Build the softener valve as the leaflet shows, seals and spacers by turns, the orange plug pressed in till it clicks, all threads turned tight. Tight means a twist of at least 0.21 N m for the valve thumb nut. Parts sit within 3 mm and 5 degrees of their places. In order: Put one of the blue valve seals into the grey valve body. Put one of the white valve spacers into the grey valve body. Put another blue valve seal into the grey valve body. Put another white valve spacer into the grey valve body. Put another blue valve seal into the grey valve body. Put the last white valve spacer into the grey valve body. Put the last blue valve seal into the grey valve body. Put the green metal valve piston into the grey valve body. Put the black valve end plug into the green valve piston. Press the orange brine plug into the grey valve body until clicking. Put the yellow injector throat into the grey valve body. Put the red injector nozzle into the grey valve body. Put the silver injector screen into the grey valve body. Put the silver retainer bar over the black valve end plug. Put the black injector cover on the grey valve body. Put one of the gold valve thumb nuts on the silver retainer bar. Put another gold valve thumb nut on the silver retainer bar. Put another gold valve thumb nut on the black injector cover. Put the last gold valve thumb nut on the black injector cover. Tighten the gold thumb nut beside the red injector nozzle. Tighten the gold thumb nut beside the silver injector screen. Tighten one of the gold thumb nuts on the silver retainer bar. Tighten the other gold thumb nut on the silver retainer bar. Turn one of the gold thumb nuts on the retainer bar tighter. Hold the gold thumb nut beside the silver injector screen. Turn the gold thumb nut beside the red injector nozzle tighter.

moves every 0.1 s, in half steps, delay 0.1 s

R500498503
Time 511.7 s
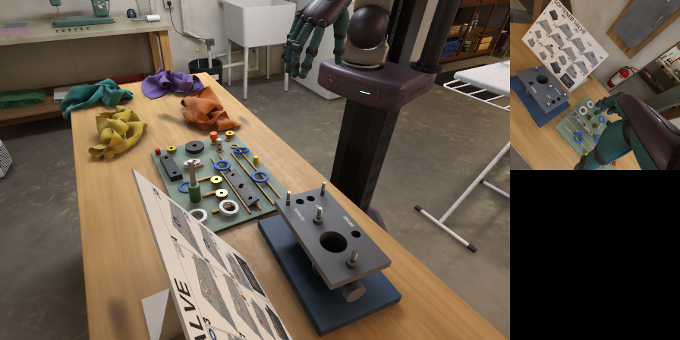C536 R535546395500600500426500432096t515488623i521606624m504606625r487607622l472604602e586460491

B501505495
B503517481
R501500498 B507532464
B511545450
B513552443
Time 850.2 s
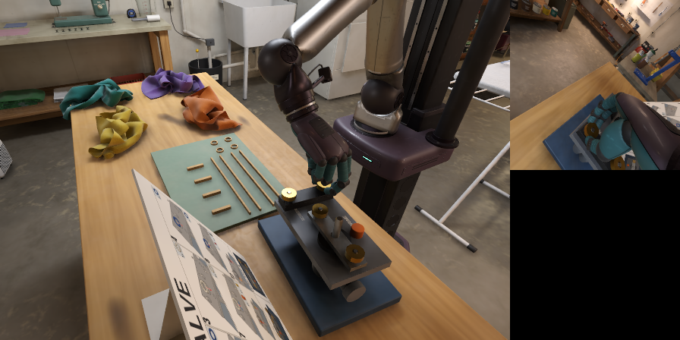C536 R537591361502600498569497427019t514529623i524563625m506562625r491540564l479539557e572506438

R502496501497546501500t506534486r500500497l500500498
R501498503497546501500t508534486r499500497l500500498
R501498503499546502500
R502496501500546500500r500501497l500501498
R502496501500546500500
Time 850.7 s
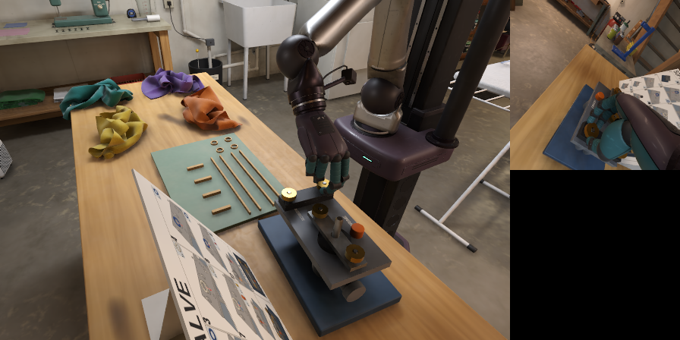C536 R538591361501600497536496407018t511529623i525562624m504562625r490540559l479540553e580503444

R502496501500548500500
R504498502500548500500t511534485i496485494m501485493r499501499l500501499
R504496502499548502500
R504498502499546502500t514534485r499501499
R504496502499546502500
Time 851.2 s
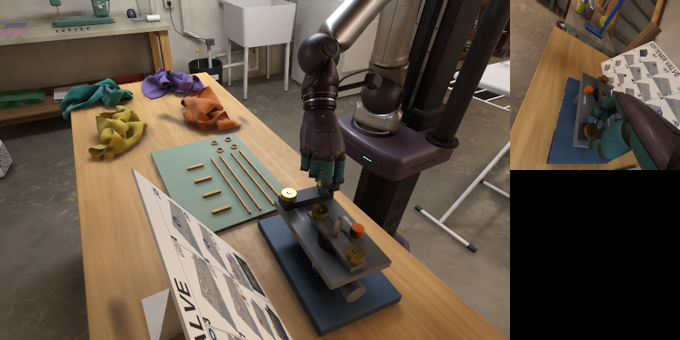C536 R538591361500600497504497400017t509529623i525561624m505561625r490541557l479541552e587501449

R502496501500546500500
R502498501500546500500t516534485r500502499
R504498502500548500500
R504498502500548500500
R504498502500548500500t518534485i496484494m499483492
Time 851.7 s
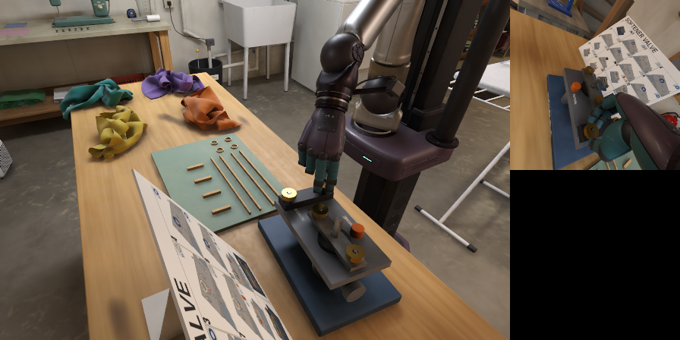C536 R537591361499600497470497405017t507530623i525561624m506562625r490543556l478541551e592500453

R502498501500548500500
R500498500500548500500
R499498502500548500500t519534484i497485494m500481490
R498498504499548502500
R498498504501550503500
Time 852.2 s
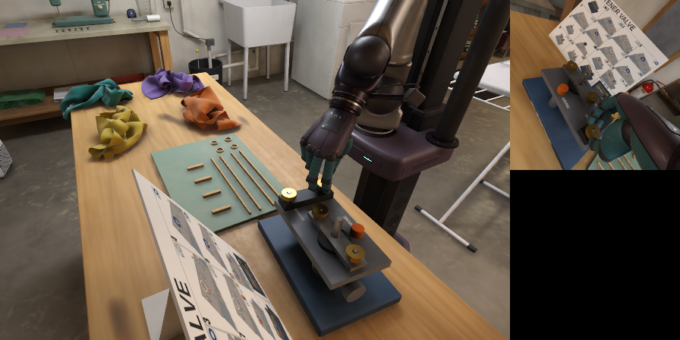C536 R538591360499600497436497423017t507530623i524560624m505564626r490543556l478541551e594500453

R503496499501550503500t521534484i496483493
R504496497502550501500
R503496499500548500500
R503496499500548500500
R503496499500548500500
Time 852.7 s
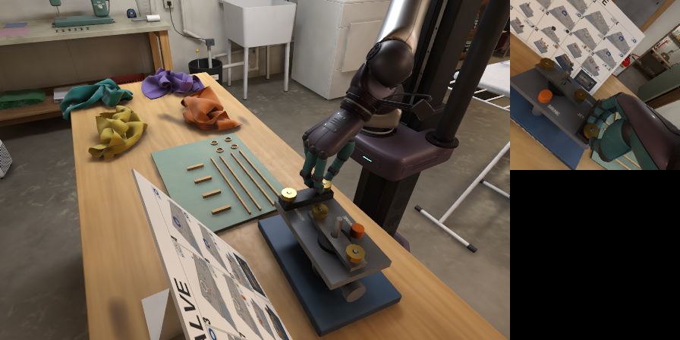C536 R537591361497600498414497448016t507531622i524562625m506562624r490543556l478541551e595500450

R504496496500550500500t522533485i496481492m499485494
R506496492500548500500i497480492m500489495
R507496490500546500500e511508456
R507496486499530502500t510529487i499484494
Rt510532486i498481494m499490496
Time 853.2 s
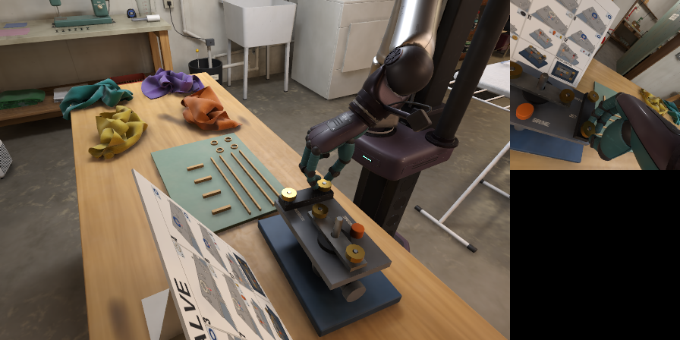C536 R537591363497600500401497486009t509534622i523563625m506553621r490543556l478541551e596502443

hold
hold
Rt515526489i496480493m501489495
R506496488t514525490
R505484491t513516495i497486495m501495497r500499502l500500501
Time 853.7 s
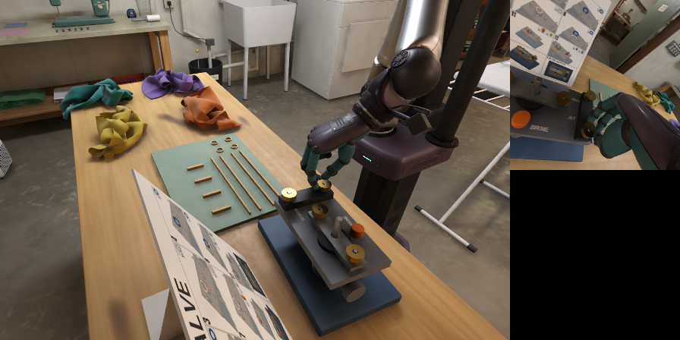C536 R537591362496600500400496493002t504541620i524562626m505552622r490543556l478541551e597502441

R506472492500498500500t509495502i499499498m500508501r500498506l500499503
R507466499t506476506i500508499m500515501r500499506l500499505
R505462503500500500500t506472506i500510500m500515501r500498508l500499504
R499476511t504481503r500499505
Rt503493501r500499503l500500502
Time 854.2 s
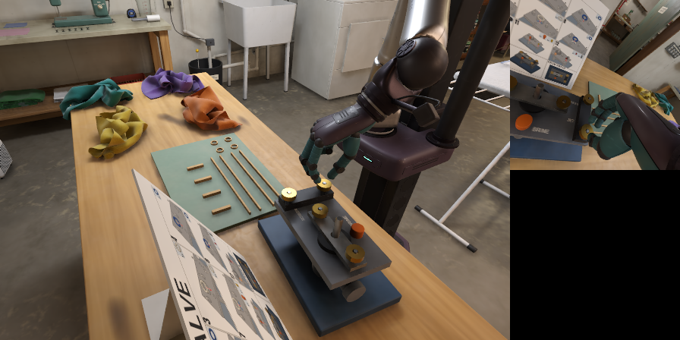C536 R538586361496600500400496492021t512530623i524567625m506566624r490541562l478540556e597501443

Rr500500501
Rl501500502
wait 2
Rl500499501
R501500498
R503502490
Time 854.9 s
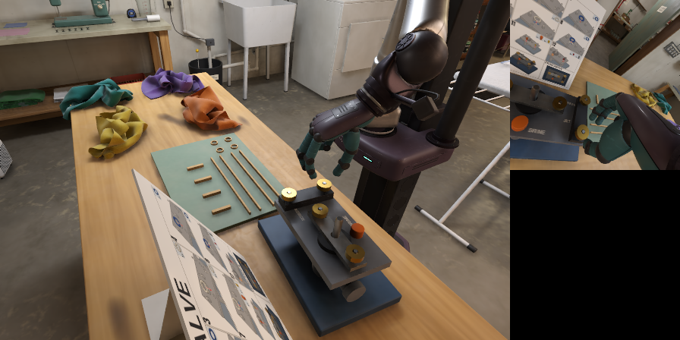C536 R537585362496600500400496493033t515523624i523571625m506570625r490540566l479540559e597501444

R505504487498486499500
R504504493498460499500
R502504501498438499500
R503500504500426500500
R503500504500424500500
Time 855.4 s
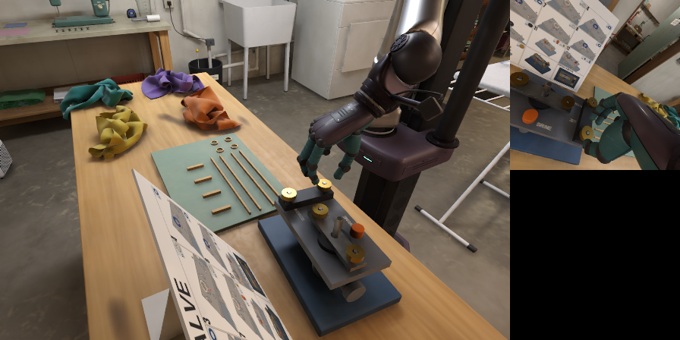C536 R537586360497600500402497479033t515523624i523571625m506570625r490540566l478539559e596501447

R501498503500424500500
R500498504498426499500
R500496504497432501500
R498496504497438501500
R499496502497456501500
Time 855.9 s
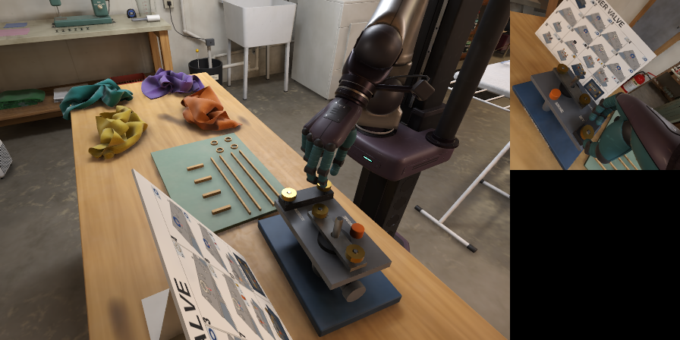C536 R538586361498600499430498429033t515523624i523571625m506570625r490540566l478539559e595500455

R499498502
hold
hold
hold
R500510504
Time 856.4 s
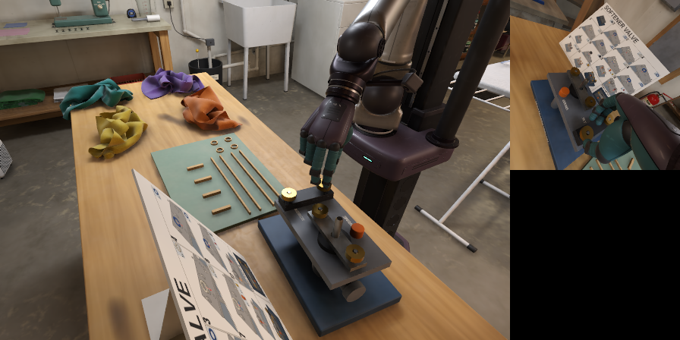C536 R538586361498600497449496414033t515523624i523571625m506570625r490540566l478539559e595500455

R500522504
R500528504
R498524504
hold
hold
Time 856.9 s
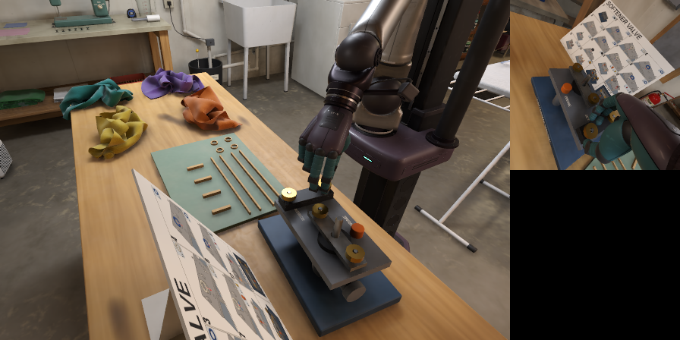C536 R538590361498600497449496414033t515523624i523571625m506570625r490540566l478539559e594500454

R501500503
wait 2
Rt500504500i500496500m500496500
hold
Rt500504500i500496500m500496500
Rt500503500i500496500m500496500
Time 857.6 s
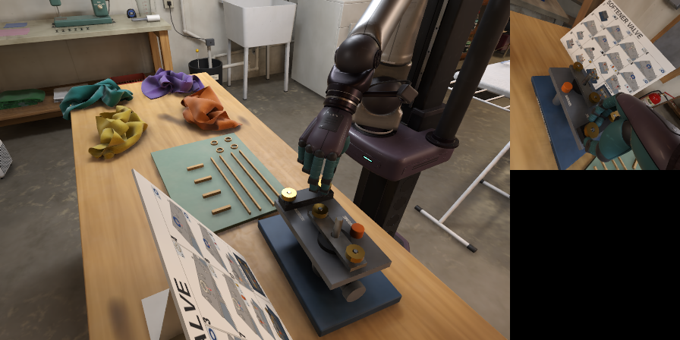C536 R538591361498600497449496414027t515526624i523568625m506568625r490540566l478539559e594500453

Rt500501500i500496500m500496500
Rt500498500i500498500m500501500
Rt501512497i499495499m500495498r500500499l501500499
Rt502526491i498489496m499489495r500500497l501500497
Rt503530489i498486495m499486494
Ri498486495r500500497l501500497
Rt505531487i498484494m500485493r500500497l501501498
Rt505532486l501501498
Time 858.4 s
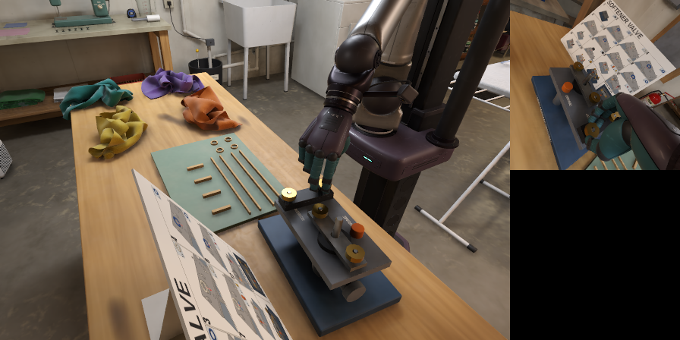C536 R538591361498600497449496414020t514529623i523564625m505564624r490540563l479539557e594500453

Rr500500497l500500498
Rl500500498
R499498502500506500500m499484493r500501497l500500498
R499498502500514500500
R499498502500524500500
R499498502500528500500r500501498l500501499
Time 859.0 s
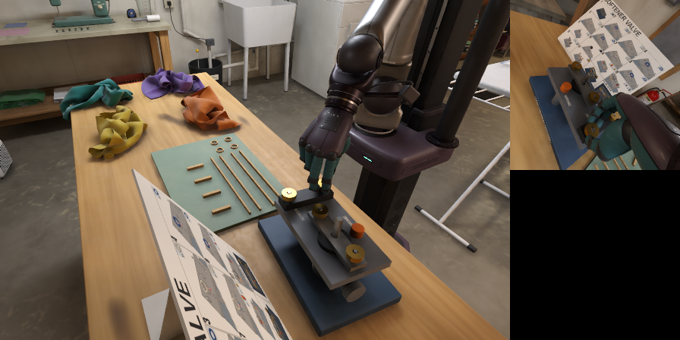C536 R538591361498600497445497417019t513530623i524563625m506564624r490541558l479540552e594500453

R499498502500530500500
R499498502500528500500
R499498502499528502500t509532486i497484494r499501499l500501499
R499498502499528502500
R499498502500530500500
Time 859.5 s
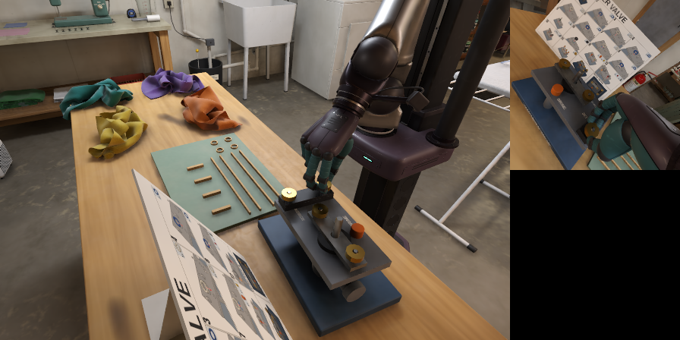C536 R538591361497600497428496430019t512530623i524563625m505564624r490542556l478541551e595500453

R497498501500530500500
R497498501500530500500
R496498503500530500500t511532486r500501500
R498498504500526500500
R498498504500520500500
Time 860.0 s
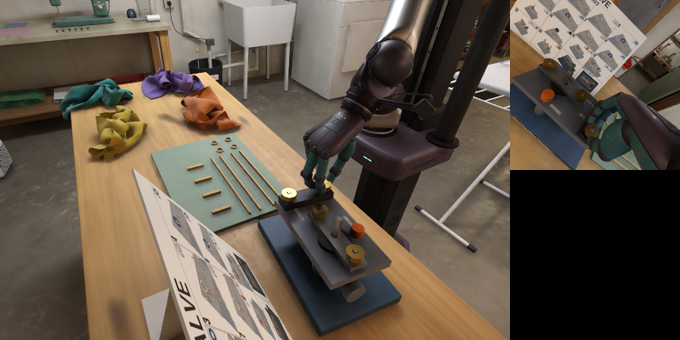C536 R538591361497600498415496448018t510530623i525562624m505564625r490543556l478542551e596500450

R499498502500500500500t514532486
hold
hold
Rt515533485
hold
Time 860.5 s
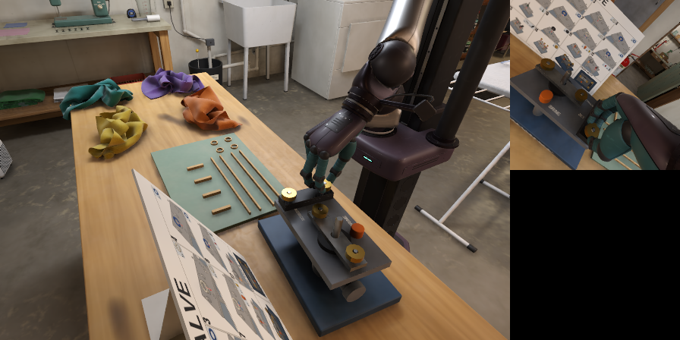C536 R538591361497600498414496449018t511530623i525562624m506564625r490543556l478542551e596500450

Rt514529488i497487495m500486493
Rt506514496i498494498m500493497
Rt499500500i500501500m500501500
Rt499498500i500503500m500502500
Rt500496500i500505500m500504500
R501500503t502495500i500507500m500506500r500499502l500499501
Rt504495501i499505501m500504501r500498506l501498505
Rt504498501r500499505l500499504
